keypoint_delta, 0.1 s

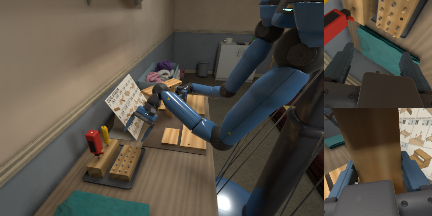R 59 521 1000, -72 0 -70, -70 0 72, 72. L -123 483 572, -52 74 -42, 85 47 -23, 80. Base. Camera 681, 0 52 85, 100 0 0

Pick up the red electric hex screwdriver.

R500502500492499508506500494 L486501491496511525499497499 B500500500
